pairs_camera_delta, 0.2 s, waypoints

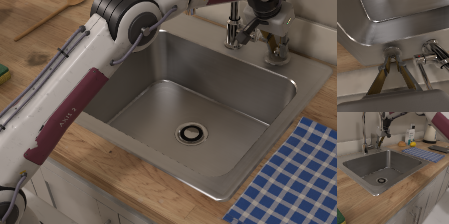R 275 -160 1325, 31 41 86, -80 -38 47, 19. Camera 1026, -6 -72 -69

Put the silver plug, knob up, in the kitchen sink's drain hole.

position x=-7 y=+18 z=-43 rotation rx=+0.2 ry=+2.6 rz=+2.5 grip=-19
